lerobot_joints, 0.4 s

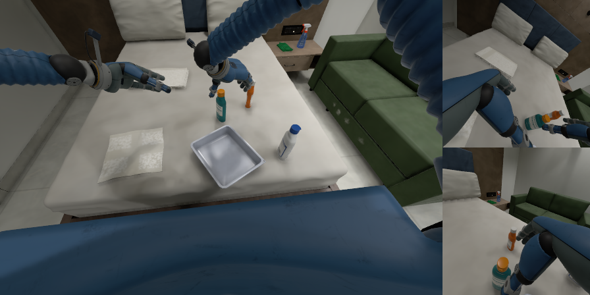R joints 114 5 43 87 77 72 -22, 816 -123 246, 36 8 -93, 39 -92 7, 144, tips 27 -10 198, 37 160 200, 7 160 200, -22 161 194. L joints 113 51 48 105 65 13 -57, 766 173 320, 11 -85 -52, -90 -30 31, 154, tips 26 17 196, 37 -167 199, 7 -168 200, -22 -169 194. Torso joints 130. Camera 94 -6 734, 58 -7 -81, -12 -99 0
{"right_j1.pos": 114.1, "right_j2.pos": 4.7, "right_j3.pos": 43.2, "right_j4.pos": 87.4, "right_j5.pos": 76.8, "right_j6.pos": 72.0, "right_j7.pos": -22.4, "right_grip.pos": 94, "right_thumb_x.pos": 26.5, "right_thumb_y.pos": -10.1, "right_thumb_z.pos": 198.2, "right_index_x.pos": 37.0, "right_index_y.pos": 159.9, "right_index_z.pos": 199.8, "right_middle_x.pos": 7.0, "right_middle_y.pos": 159.6, "right_middle_z.pos": 199.8, "right_ring_x.pos": -21.9, "right_ring_y.pos": 161.0, "right_ring_z.pos": 193.6, "left_j1.pos": 113.0, "left_j2.pos": 51.1, "left_j3.pos": 48.0, "left_j4.pos": 104.9, "left_j5.pos": 65.2, "left_j6.pos": 12.6, "left_j7.pos": -57.1, "left_grip.pos": 100, "left_thumb_x.pos": 26.4, "left_thumb_y.pos": 17.3, "left_thumb_z.pos": 196.4, "left_index_x.pos": 37.1, "left_index_y.pos": -167.0, "left_index_z.pos": 198.5, "left_middle_x.pos": 7.0, "left_middle_y.pos": -167.6, "left_middle_z.pos": 199.6, "left_ring_x.pos": -22.1, "left_ring_y.pos": -168.6, "left_ring_z.pos": 193.7, "t1.pos": 130.0}

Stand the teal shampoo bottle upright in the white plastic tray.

{"right_j1.pos": 107.0, "right_j2.pos": 0.6, "right_j3.pos": 41.6, "right_j4.pos": 79.1, "right_j5.pos": 74.5, "right_j6.pos": 69.6, "right_j7.pos": -22.7, "right_grip.pos": 93, "right_thumb_x.pos": 26.6, "right_thumb_y.pos": -10.1, "right_thumb_z.pos": 198.3, "right_index_x.pos": 36.9, "right_index_y.pos": 159.8, "right_index_z.pos": 199.8, "right_middle_x.pos": 7.0, "right_middle_y.pos": 159.4, "right_middle_z.pos": 199.8, "right_ring_x.pos": -22.0, "right_ring_y.pos": 161.2, "right_ring_z.pos": 193.8, "left_j1.pos": 113.1, "left_j2.pos": 51.0, "left_j3.pos": 47.8, "left_j4.pos": 105.0, "left_j5.pos": 65.4, "left_j6.pos": 12.5, "left_j7.pos": -57.3, "left_grip.pos": 100, "left_thumb_x.pos": 26.4, "left_thumb_y.pos": 17.3, "left_thumb_z.pos": 196.4, "left_index_x.pos": 37.1, "left_index_y.pos": -167.0, "left_index_z.pos": 198.5, "left_middle_x.pos": 7.0, "left_middle_y.pos": -167.6, "left_middle_z.pos": 199.6, "left_ring_x.pos": -22.1, "left_ring_y.pos": -168.6, "left_ring_z.pos": 193.7, "t1.pos": 130.1}
